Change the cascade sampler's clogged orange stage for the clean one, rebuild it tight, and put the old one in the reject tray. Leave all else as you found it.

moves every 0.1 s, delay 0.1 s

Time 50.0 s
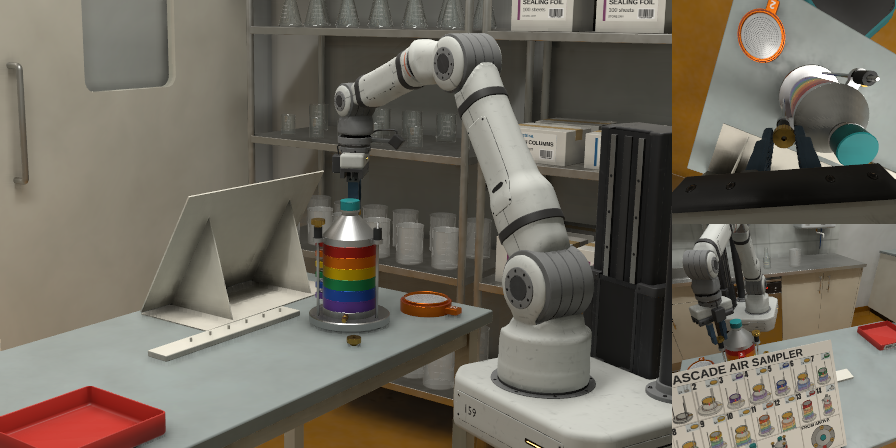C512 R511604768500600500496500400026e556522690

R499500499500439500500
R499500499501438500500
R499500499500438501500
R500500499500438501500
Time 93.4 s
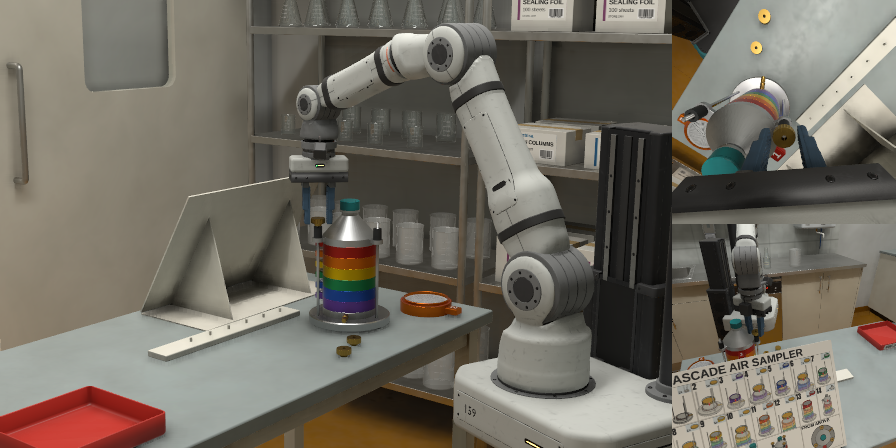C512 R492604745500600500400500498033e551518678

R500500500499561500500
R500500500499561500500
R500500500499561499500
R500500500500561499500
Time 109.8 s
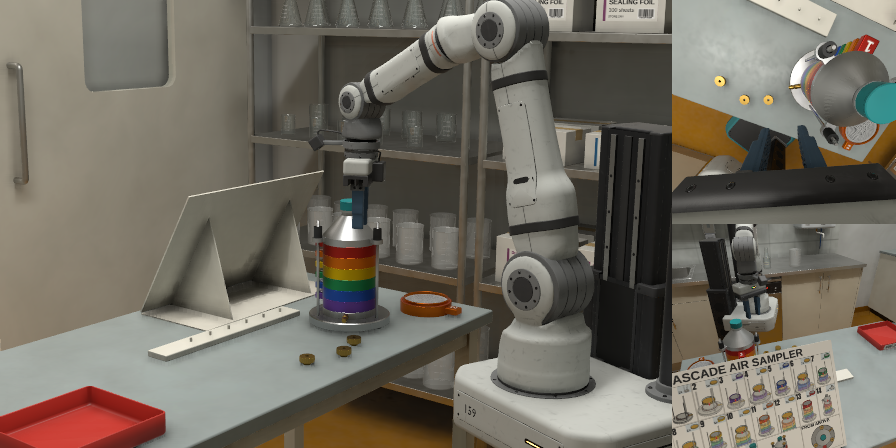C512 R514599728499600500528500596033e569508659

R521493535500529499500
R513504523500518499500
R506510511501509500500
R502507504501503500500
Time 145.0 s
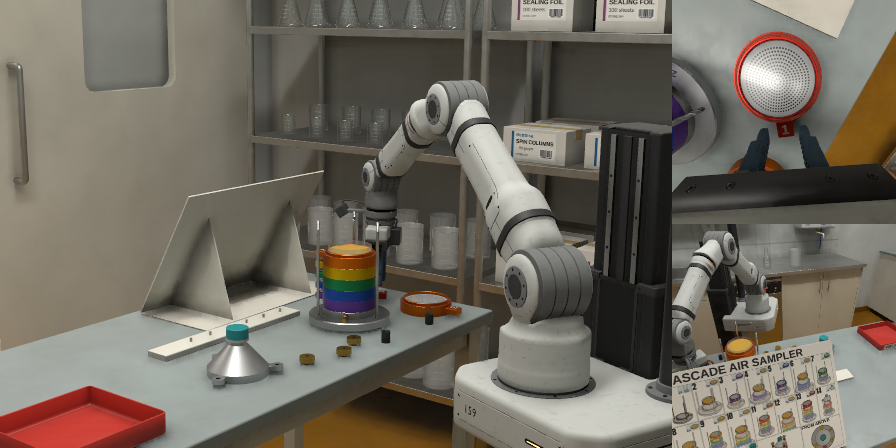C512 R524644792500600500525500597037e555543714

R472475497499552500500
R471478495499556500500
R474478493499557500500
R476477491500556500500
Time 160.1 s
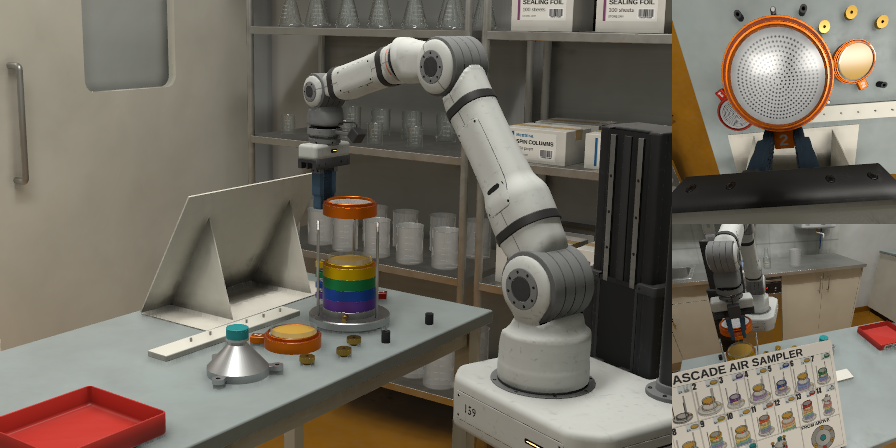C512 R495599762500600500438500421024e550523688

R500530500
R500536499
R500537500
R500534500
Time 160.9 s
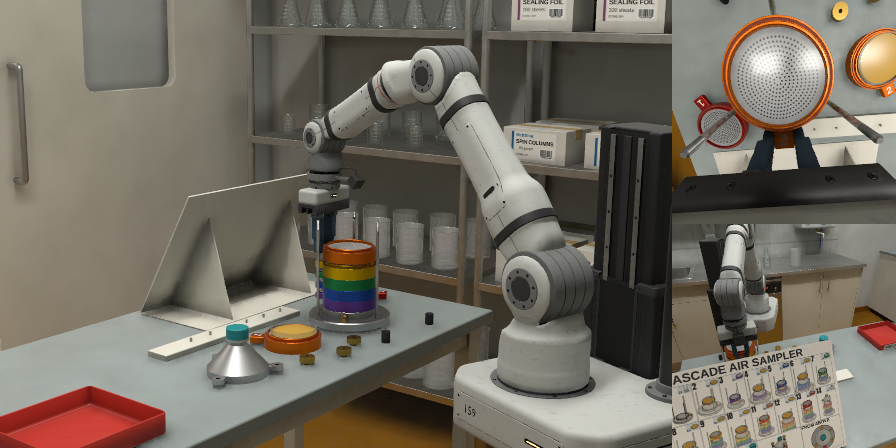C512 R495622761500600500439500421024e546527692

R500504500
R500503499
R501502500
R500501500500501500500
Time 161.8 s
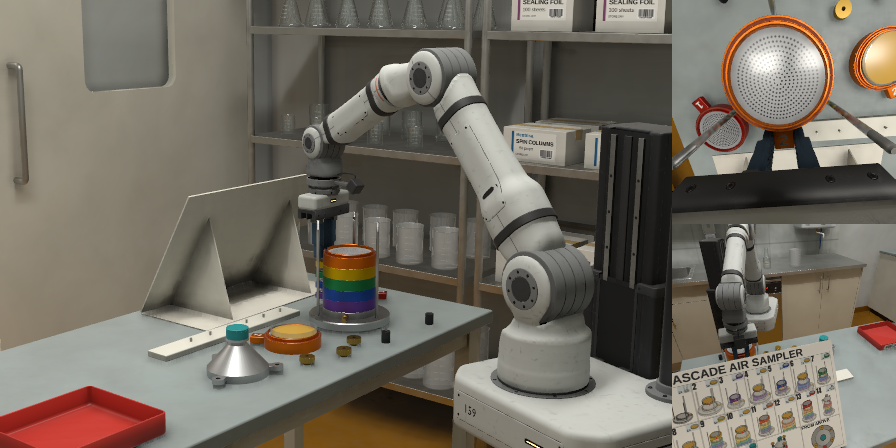C512 R495624762501600500438501421024e546528693

hold
R500498499
R500490499
R499479499
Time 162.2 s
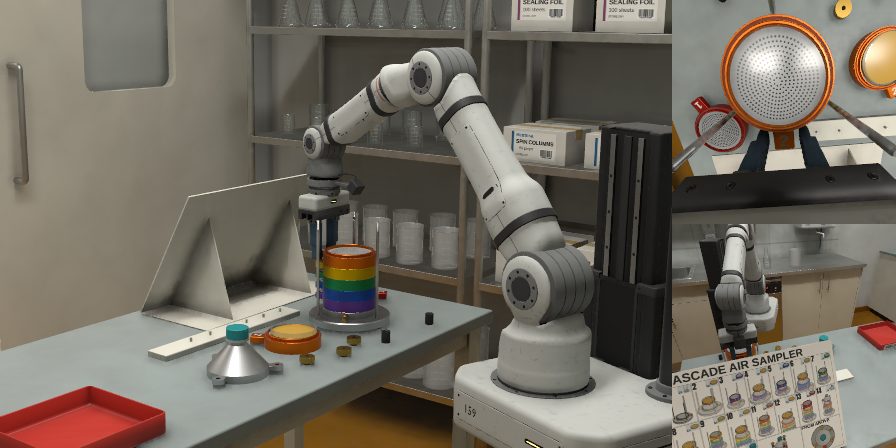C512 R495624761500600500438500421037e546528693

R497470498500499500500
R493468494500497500540
R482481483500494500540
R471496472500491500540
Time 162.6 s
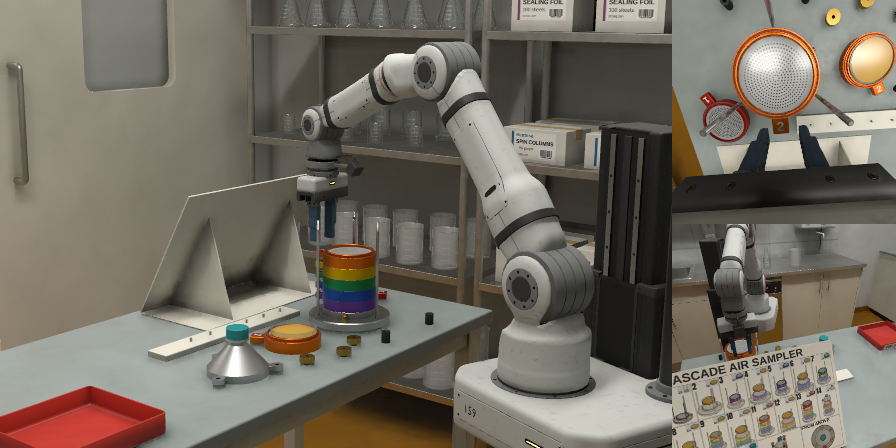C512 R494614760500600500440500420037e547525690

R467506461500488500540
R469506454500487500540
R478508448500486500540
R486513446499486500538
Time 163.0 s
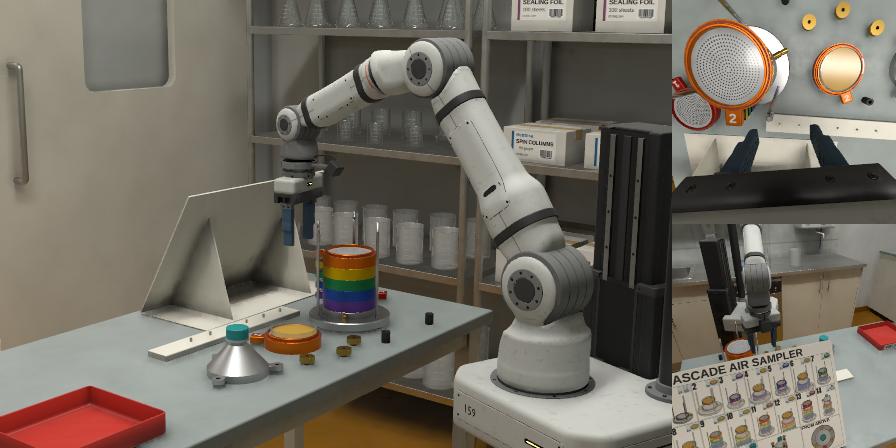C512 R481614745500600501453501412068e543523683

R496523449499486500500
R503531454500486501500
R507536459500487501500
R509536465499488500500
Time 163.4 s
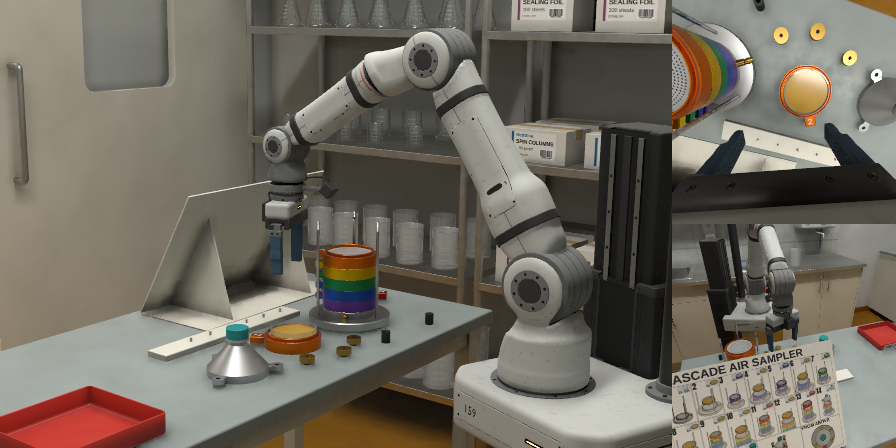C512 R478623724500600501473501404104e543519673

R507530477499492500500
R503522489500496500500
R501512497
hold
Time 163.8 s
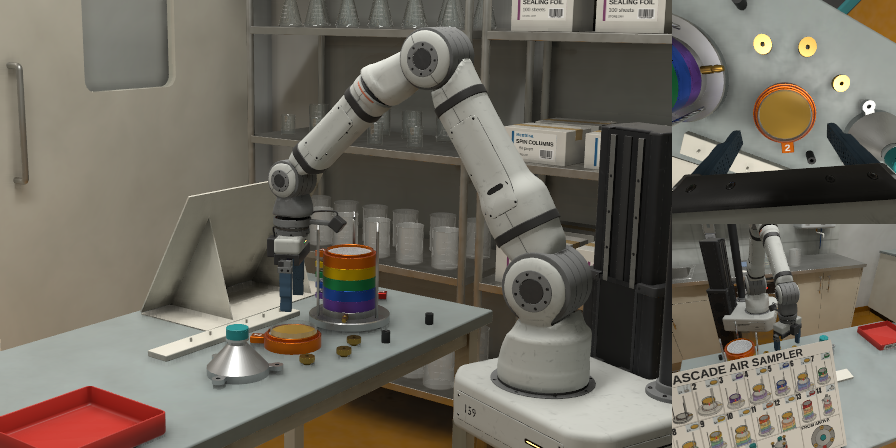C512 R481636713500600500485500401106e541519671

hold
hold
R501512500500500500496
R501523500
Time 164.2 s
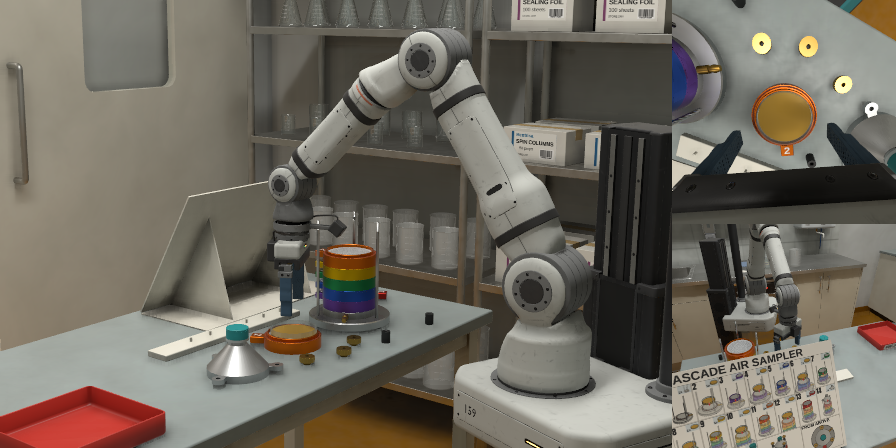C512 R481637713500600500485500401106e541520671

R500527500
R500523500
R500514500
hold
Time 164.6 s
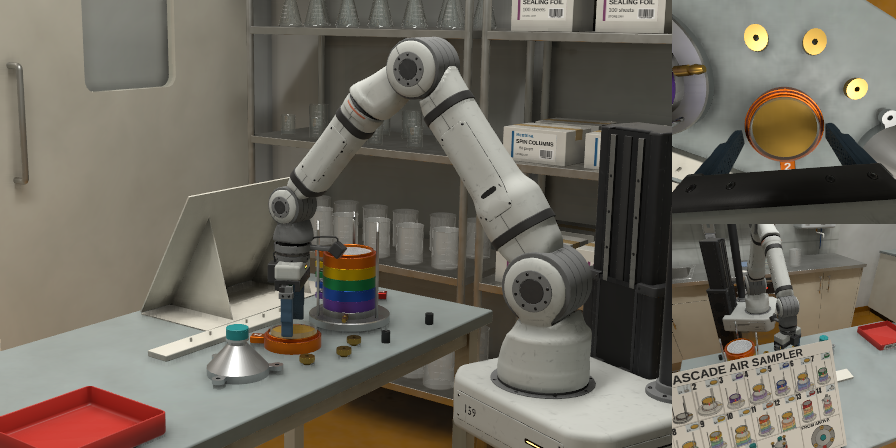C512 R481648713500600500485500401102e536523674

hold
R500499500500500500483
hold
hold
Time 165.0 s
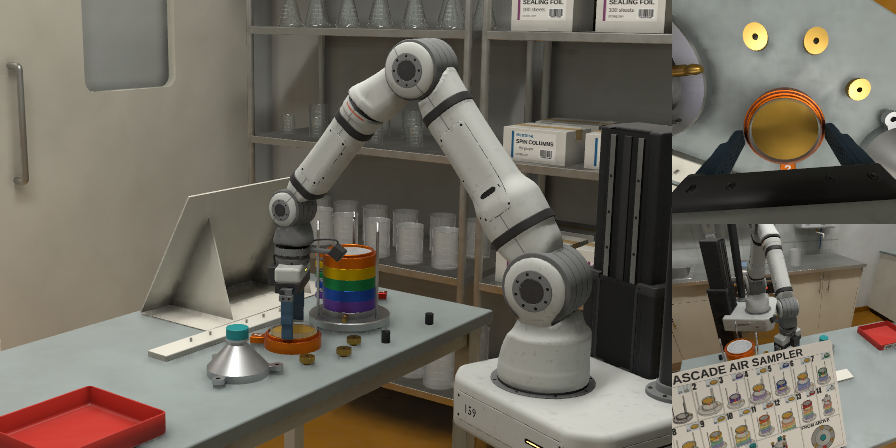C512 R481648713500600500485500401096e536524675

hold
hold
hold
R500490500500500500496
R501478500
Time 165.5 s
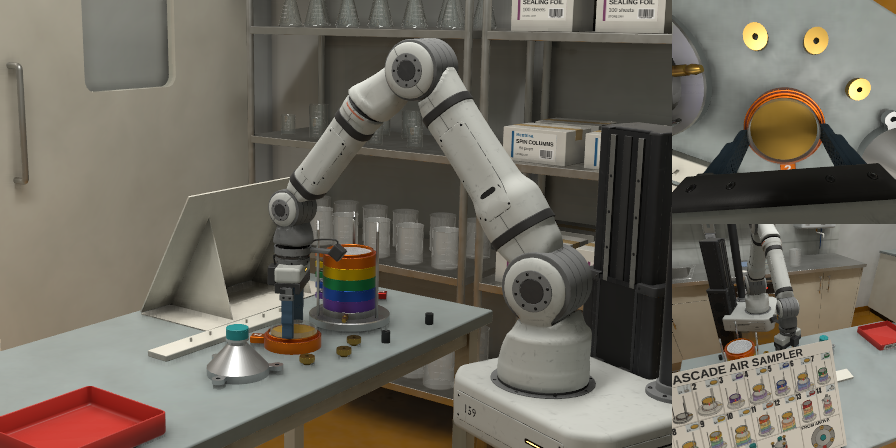C512 R481648713500600500485500401088e536524675

R506464504500502500500
R513456510500505500500
R520452516500509500500
R525451519500511500500
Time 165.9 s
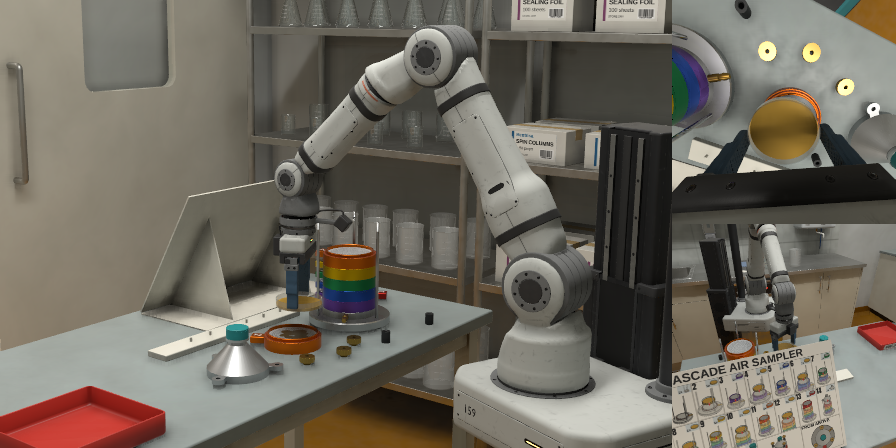C512 R485632716500600500480500402088e543518671

R527451521499511499500
R528452522500511499500
R527453525500512499500
R527454528500513500500
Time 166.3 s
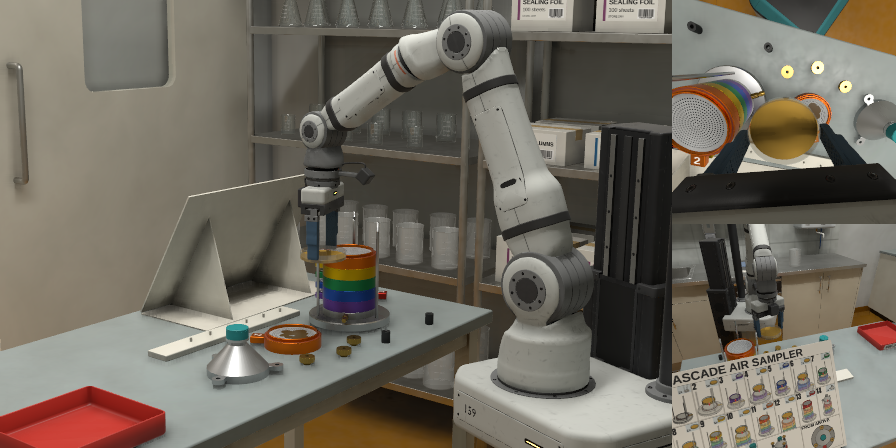C512 R496611725500600500464500407088e556512667

R525459534500514500500
R522467540500514499500
R516480545500513499500
R510494544500511500500
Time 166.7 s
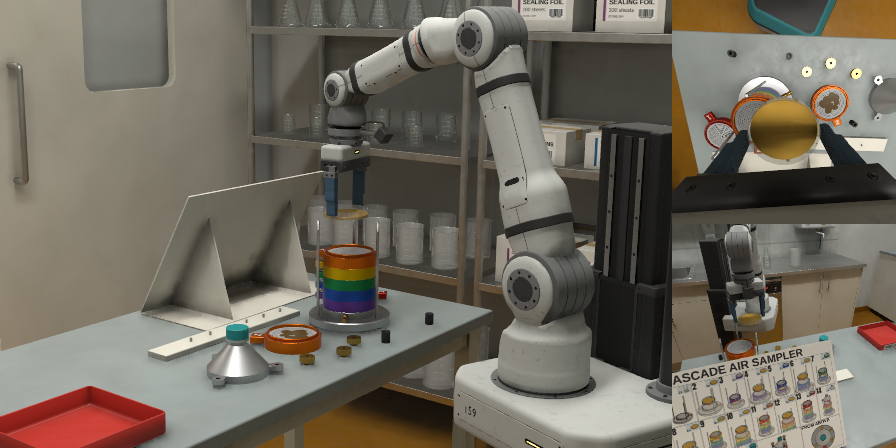C512 R506595740500600500446500416088e562511668

R504506531500507500500
R501512516501503500500
R500509506501501500500
hold
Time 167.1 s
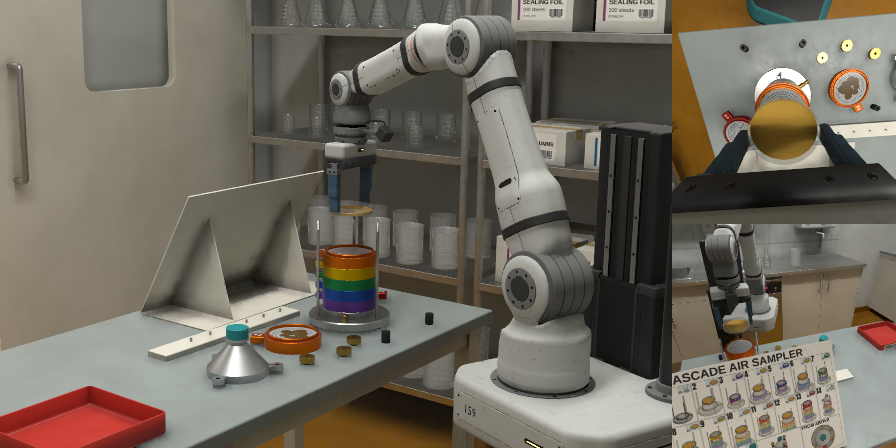C512 R508598751500600500439500421088e559515677

hold
hold
R499511500
R500523501
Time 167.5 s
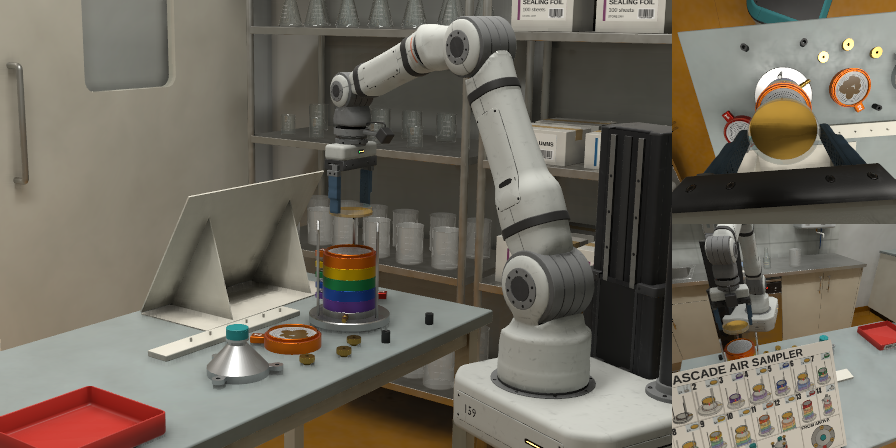C512 R508598752500600500438500421088e559515677

R500533501
R500536500
R500530500
R500520500
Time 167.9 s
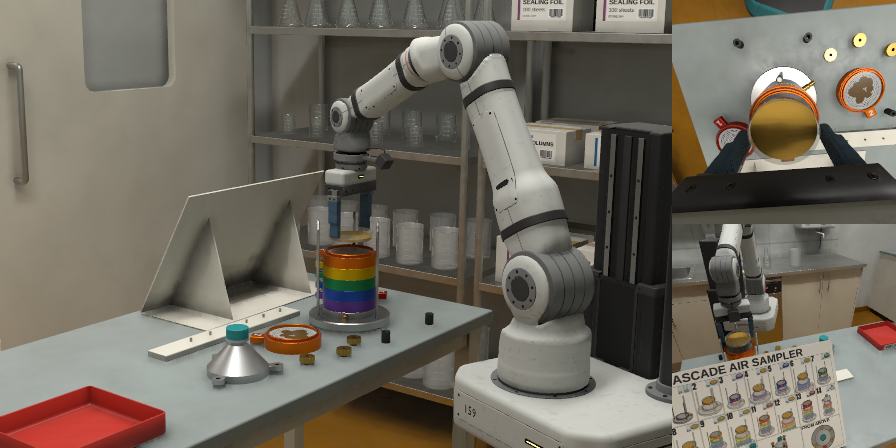C512 R508612752500600500439500421088e557517681

R500510500
R500507500
R500506500
R500505500
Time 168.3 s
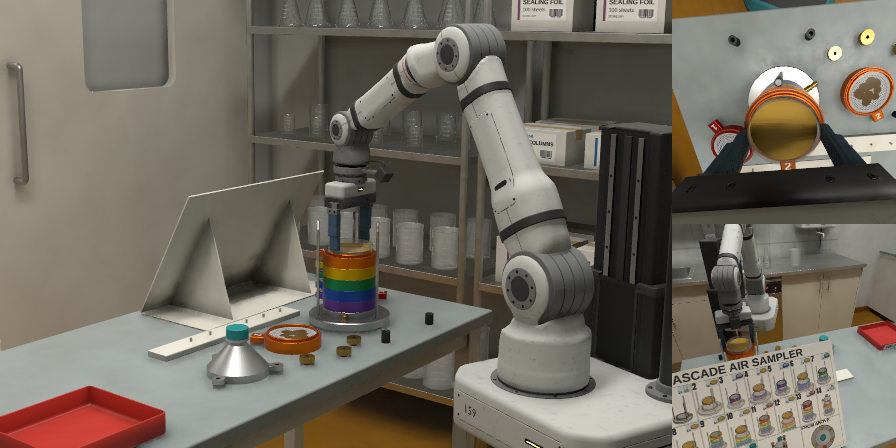C512 R508617752500600500439500421088e556518682

hold
hold
R500501500500500500515
hold
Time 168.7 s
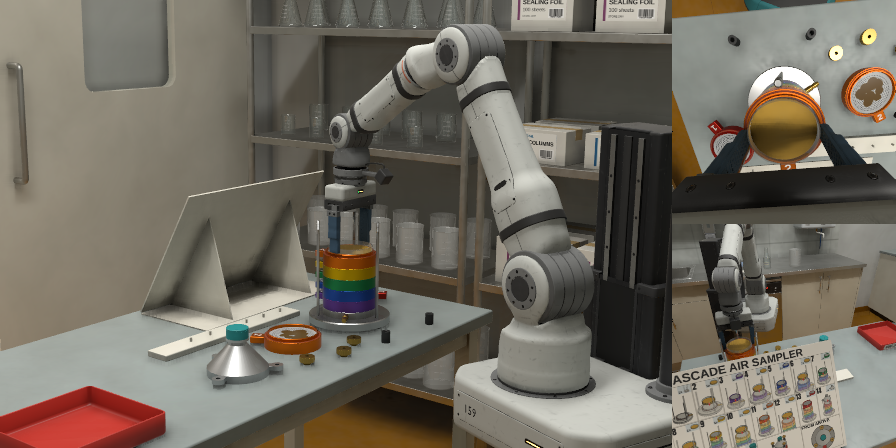C512 R508618752500600500439500421088e556518683

hold
hold
hold
hold
R500494500
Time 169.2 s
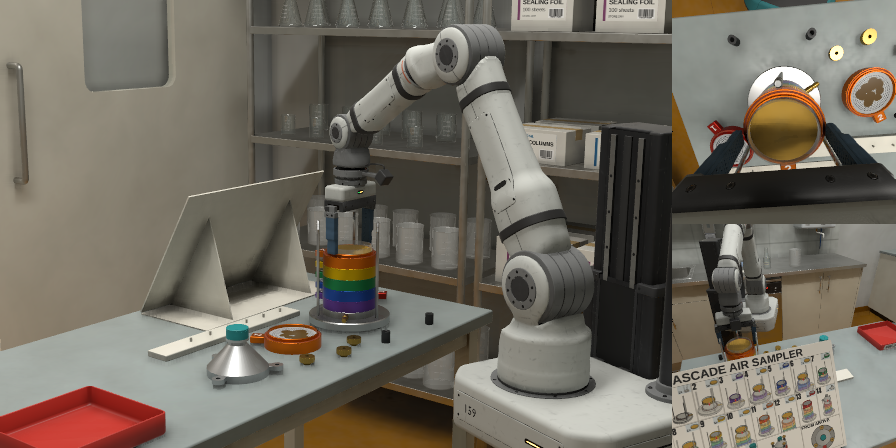C512 R508618752500600500439500421103e556518683

R500484500
R506476504500490500500
R517474511500473500500
R526477517500458500468
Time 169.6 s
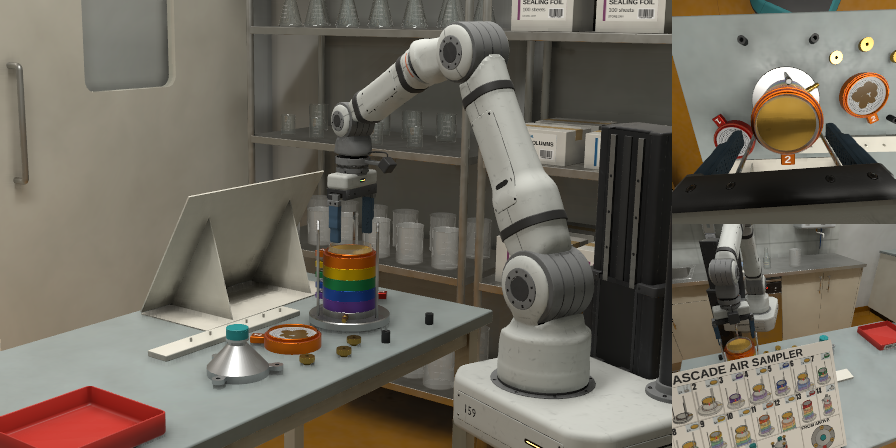C512 R510611753500600500447500415103e557517681

R530484521500450500500
R529492522500446500500
R527497522501445500500
R523500522501445500500
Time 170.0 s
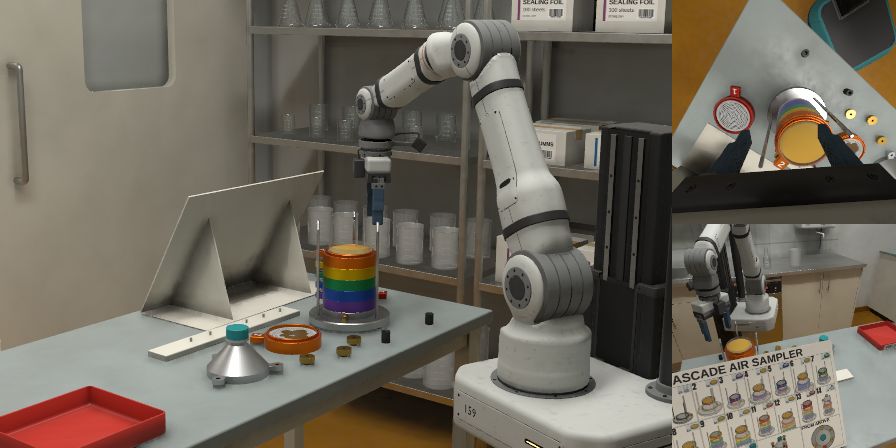C512 R522605762500600500518500402078e562516683

R519503522501445500500
R516507522500444500500
R513511521501444500500
R509514520501445500500
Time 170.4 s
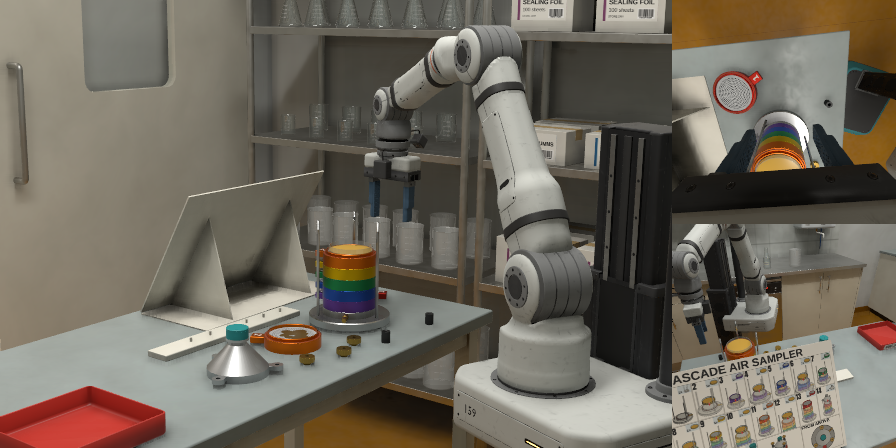C512 R530607771500600500584500446071e564519688

R505517520501445499500
R501521521501445499500
R498525521501445500500
R495528520500445500500
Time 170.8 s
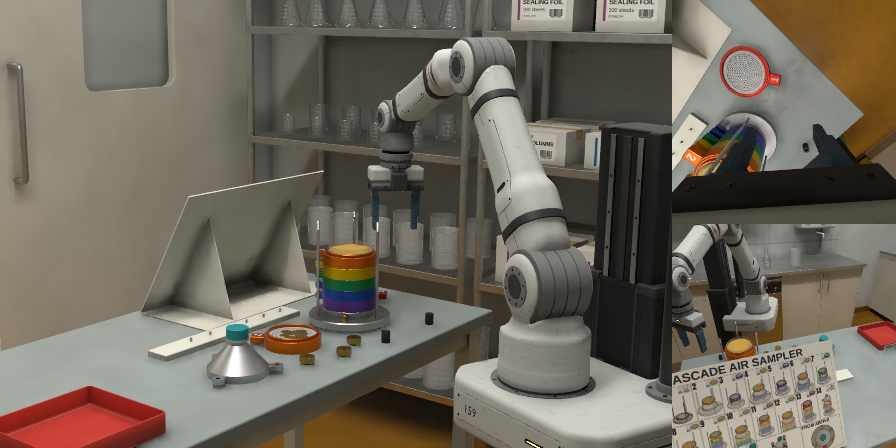C512 R532615780500600500597500524071e563524696

R492531519500445500500
R489534519501445500500
R487535519501446500500
R489532516501455500500
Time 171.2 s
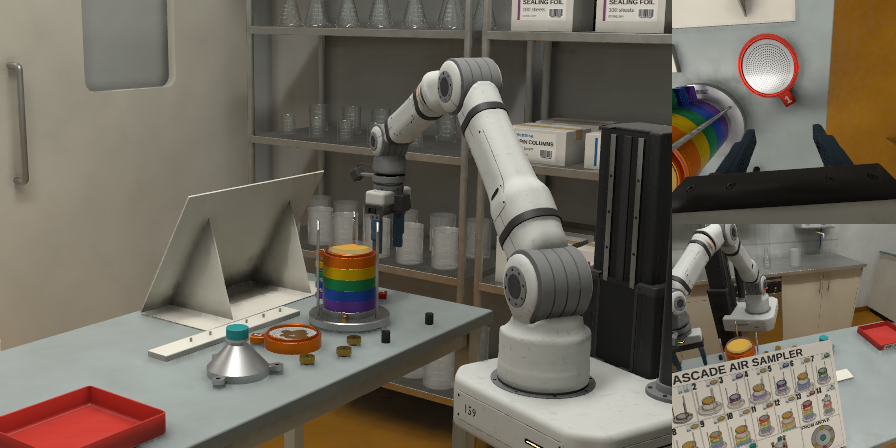C512 R528629788500600500550500587071e559533706

R493526510501471501500
R497517504501486501500
hold
R500502500
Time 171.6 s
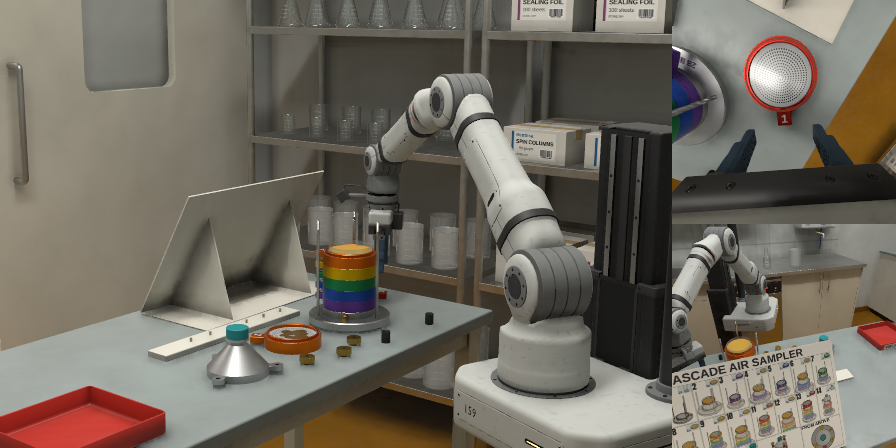C512 R526638792500600500515500599071e557540713

hold
hold
R500508500500500500466
R500519500
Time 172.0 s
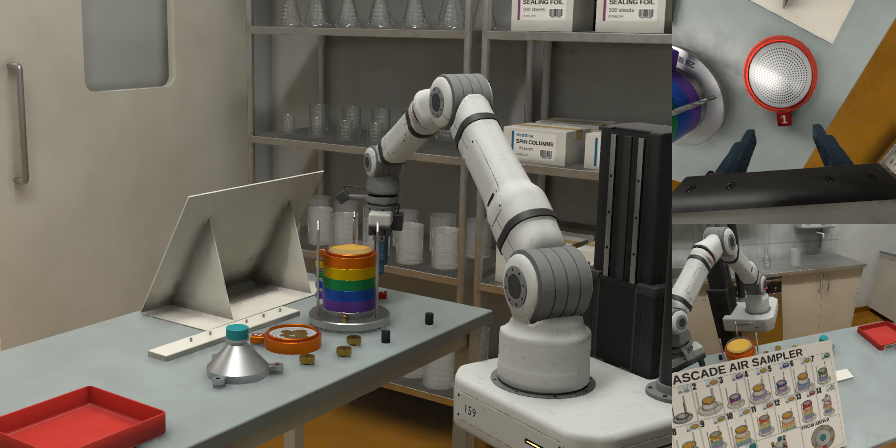C512 R526639792500600500515500599071e556540713

R500529501
R500532501500501500500
R500528500
R500520500
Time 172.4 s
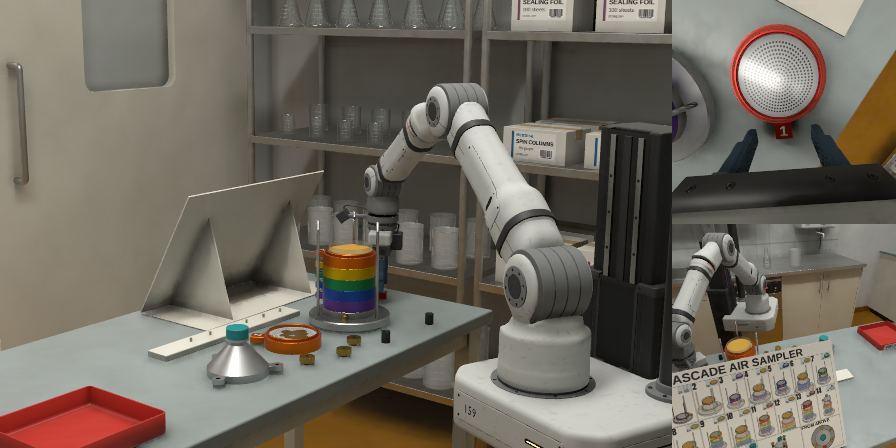C512 R526651792500600500515500599062e555545716

R500510500
hold
hold
R500500500500500500464
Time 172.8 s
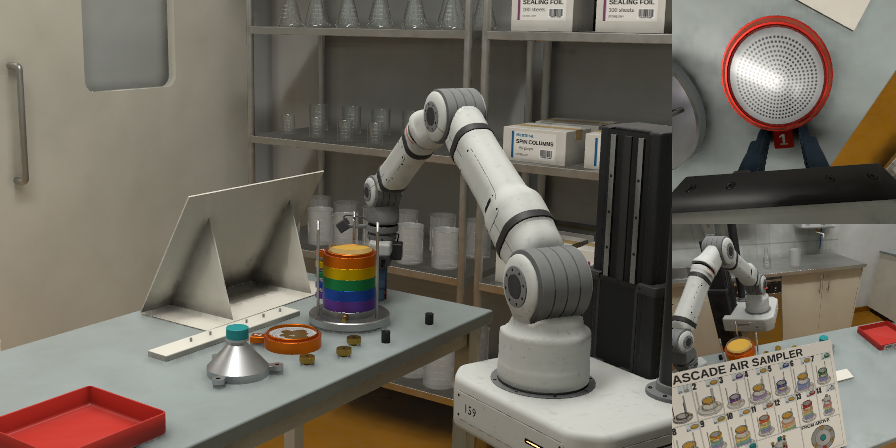C512 R526655792500600500515500599037e555547718

hold
hold
hold
hold
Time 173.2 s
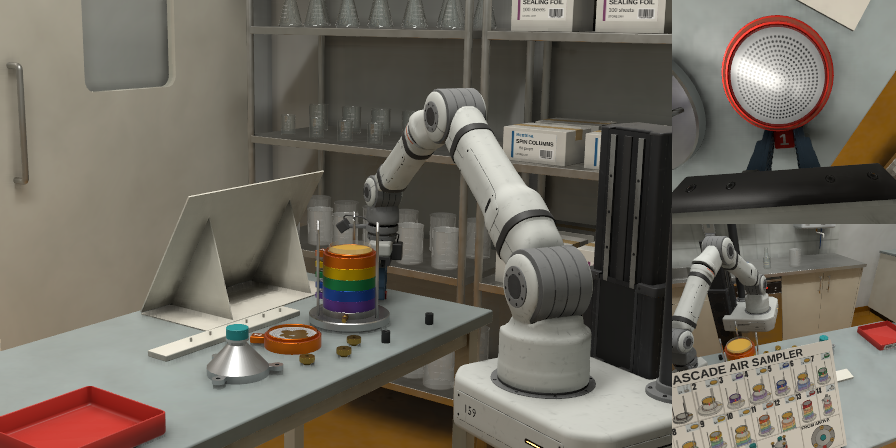C512 R526655792500600500515500599024e555547718

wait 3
R500489500
R500477499500502499500
R500464498500509500500
R500456496500520501500
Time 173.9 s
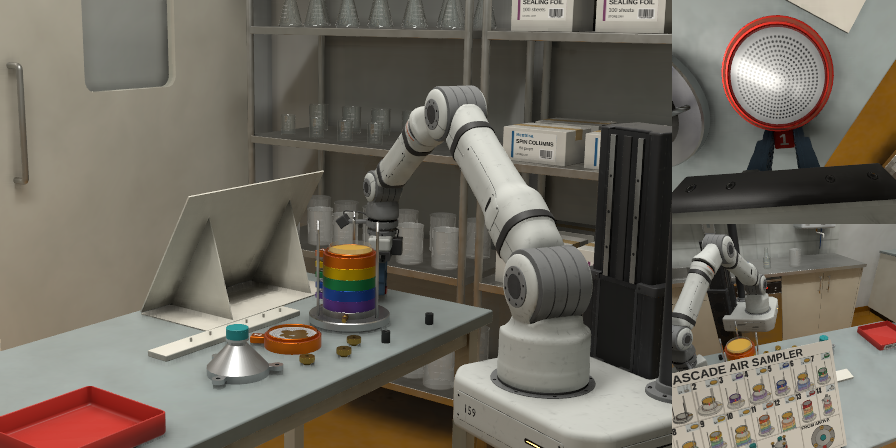C512 R526650792501600500516500599024e555545716

R501452493500536501500
R502453489499549500500
R502454488499555500500
R501456488499556500500
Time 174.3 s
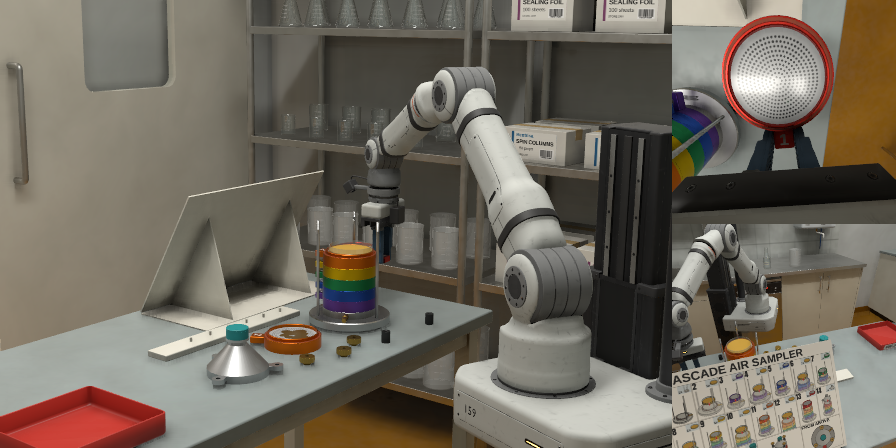C512 R526631789500600500561500579024e558536709

R498458487499557500500
R495461487500557500500
R492465486500556500500
R489468485500556501500
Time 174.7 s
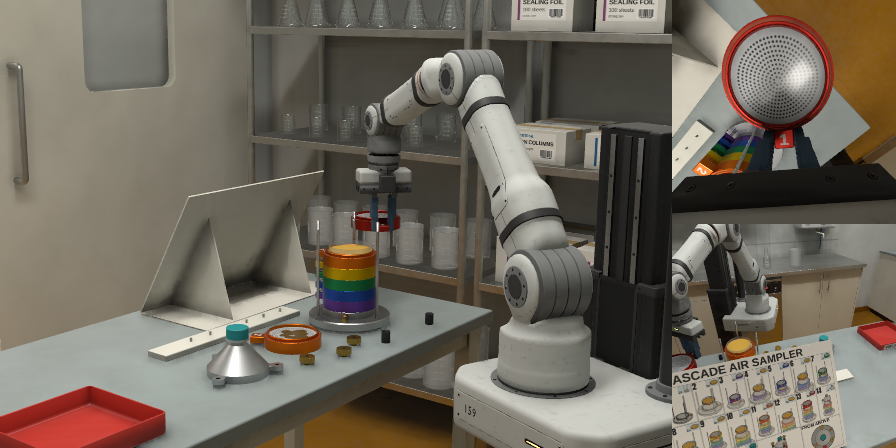C512 R526614784501600500600499508024e559528701

R485472484500557501500
R482476483500557500500
R478480482499557500500
R474484482499557500500
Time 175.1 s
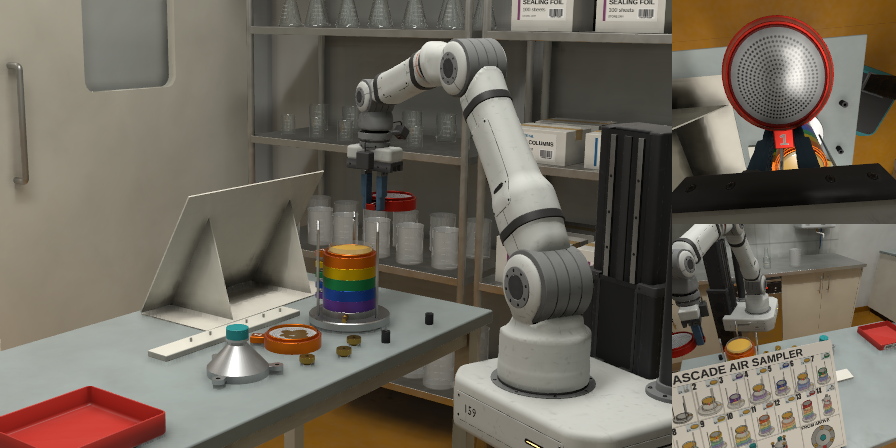C512 R520602777500600500572500431024e559524695

R471488480500557500500
R468491479500556499500
R464494478500556499500
R464498479500554500500
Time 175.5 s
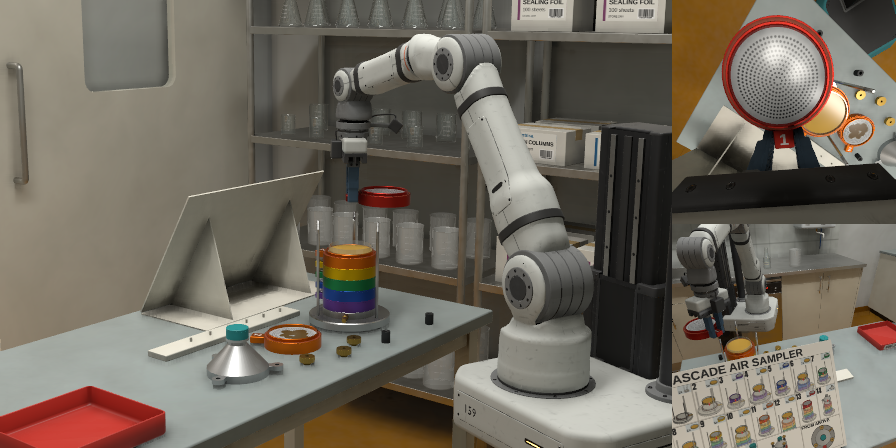C512 R508596769500600500497500400024e555522690

R472505484500541500500
R483509490499525500500
R492508496499511500500
hold
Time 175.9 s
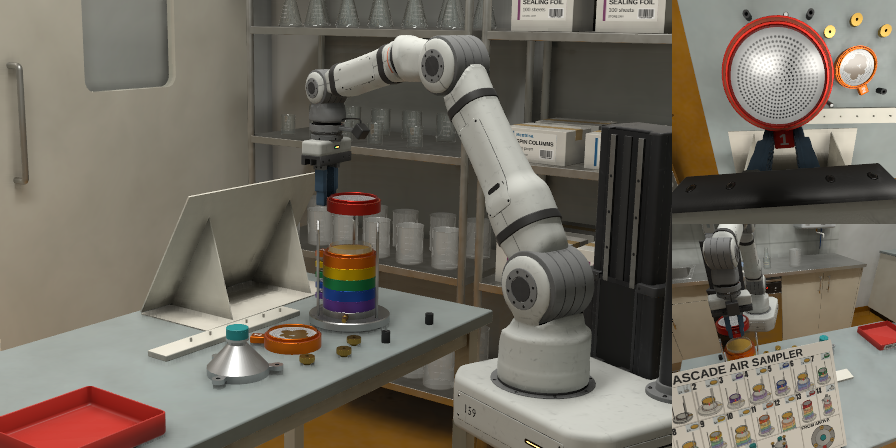C512 R496598762500600500441500419024e550523688

hold
hold
R501511500
R501523500
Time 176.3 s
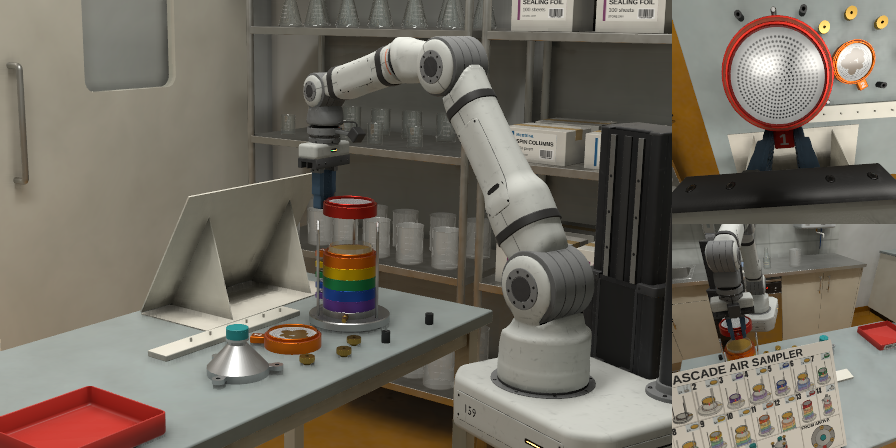C512 R495599762500600500439500421024e550523688

R500533500500501499500
R500536500
R500529500500500500500
R500519500
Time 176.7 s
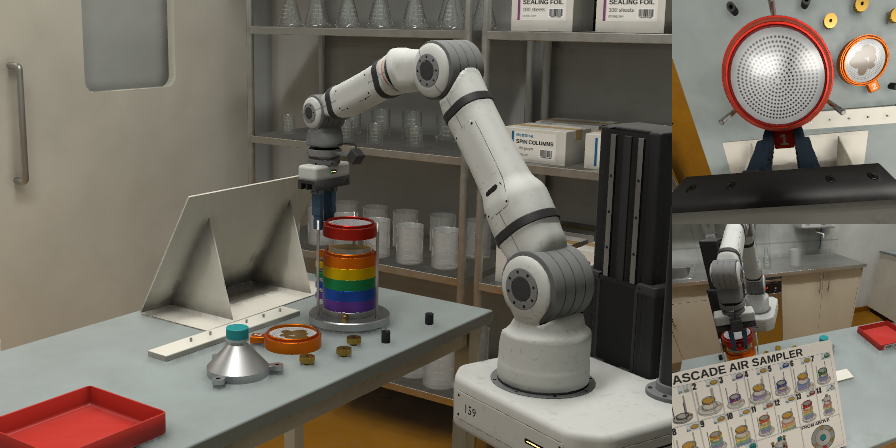C512 R495612762500600500438500421024e548525690

R501510500
R500506499
R500505500
R500504500
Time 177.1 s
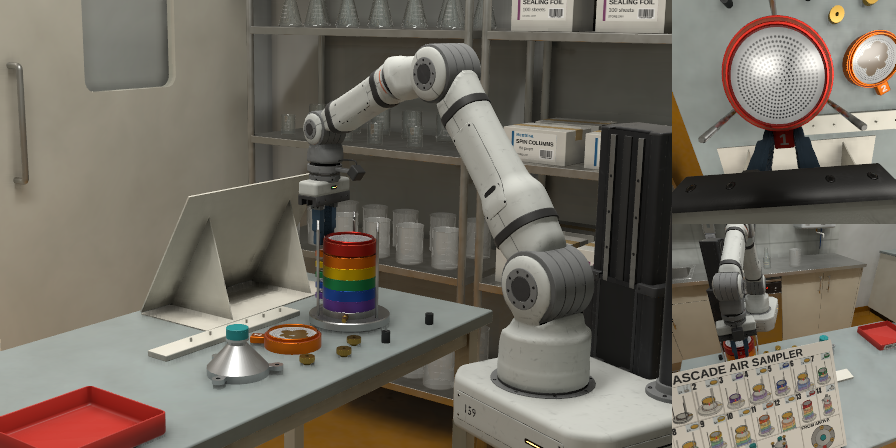C512 R495618762500600500438500421024e547526691

R501503500
R500502500
hold
hold
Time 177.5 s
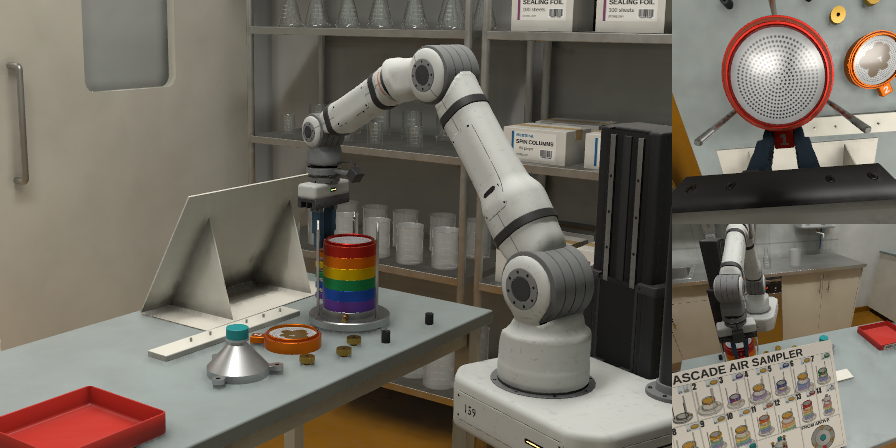C512 R495619762501600500438501421024e547527692

R500499500500500500500
hold
hold
hold
R500500500500500500513
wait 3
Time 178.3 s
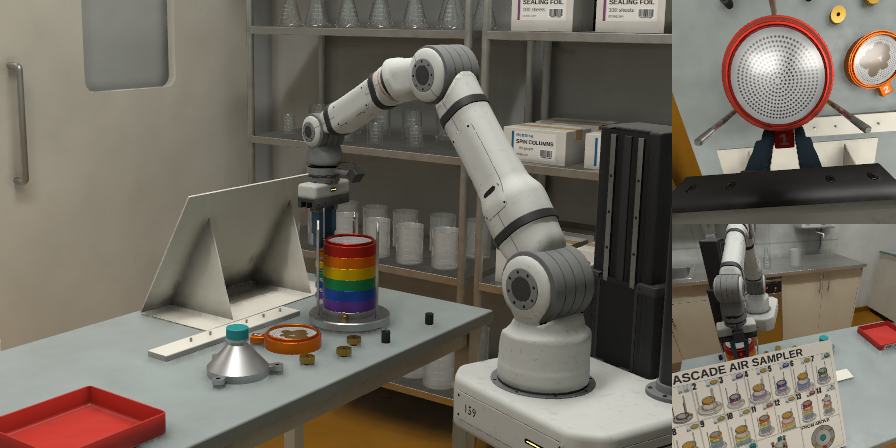C512 R495619762501600500438501421031e547527692

hold
hold
R500496500
R500486500500500501500
R498477497500499501500
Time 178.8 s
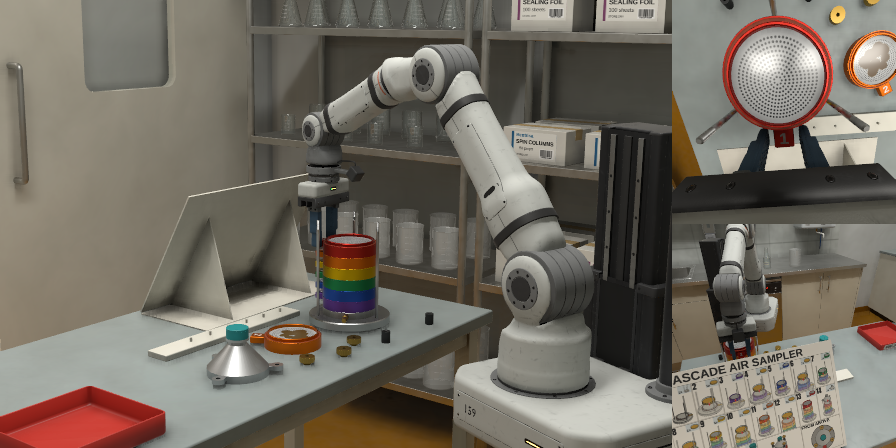C512 R495617762501600500438501421037e547527692

R494472492500498501500
R486477483500495500523
R475494470500491500500
R468509459500488500500
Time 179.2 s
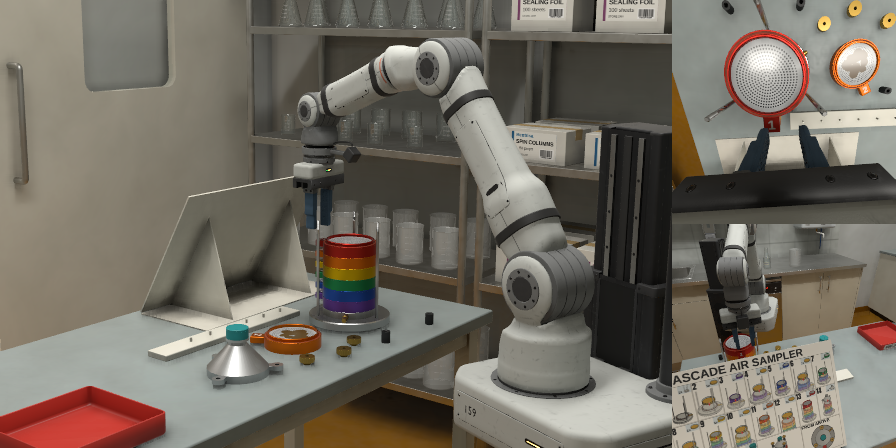C512 R491608757500600500443500418037e548524688

R467516452500486500500
R469515449500485500500
R472513446500485500500
R475512445499486500500
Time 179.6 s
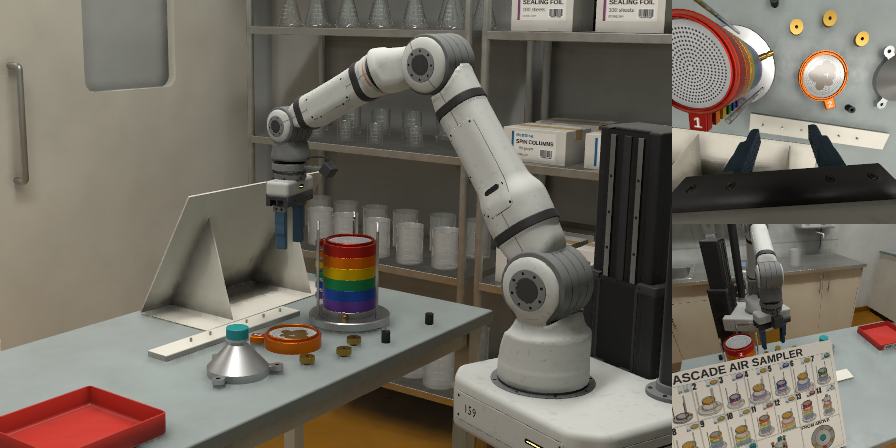C512 R477614736500600501461501408060e543522679

R479512443499486500500
R481511442500486500500
R483509441500486501500
R485509441499486501500
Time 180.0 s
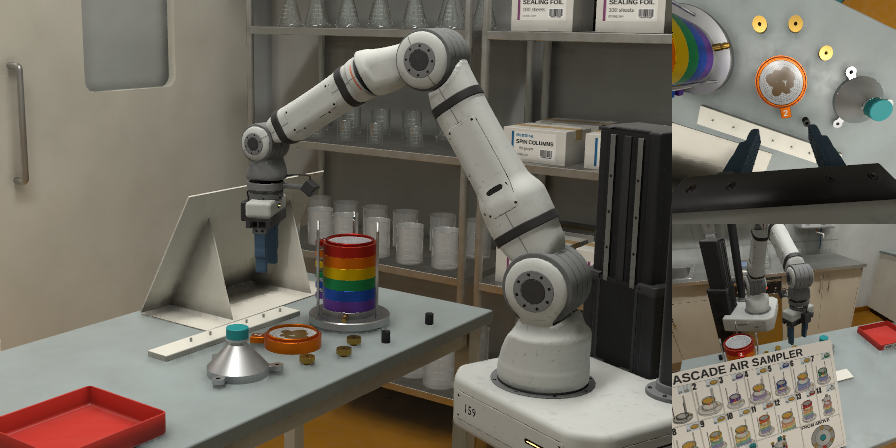C512 R468619712501600501481501402060e540519669

R486509441499486500500
R486509441500486500500
R486509443500487500500
R488509452499489500500
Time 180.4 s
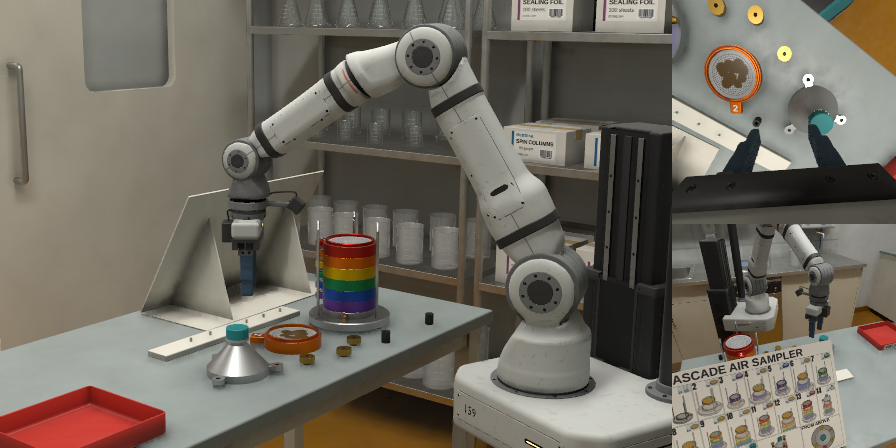C512 R462623687500600501502501400060e538518659

R492512468499492500500
R496513483499496500500
R499508494
hold
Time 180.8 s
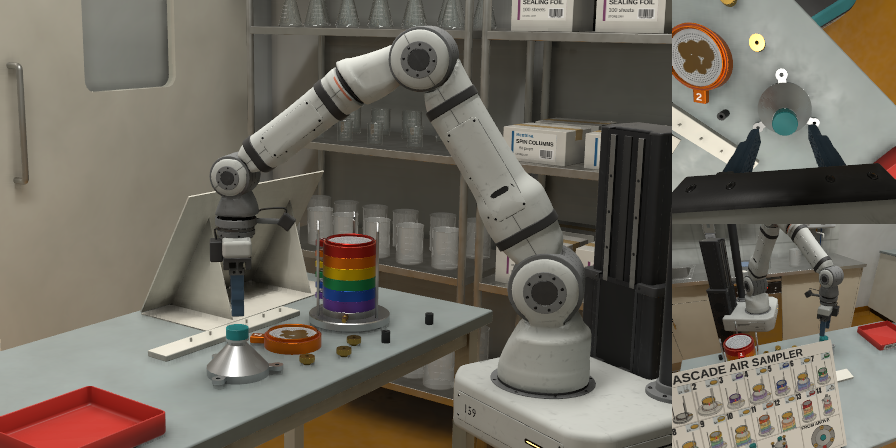C512 R459628674500600500512500401060e535518654

hold
hold
R500511500500500500496
R500523500
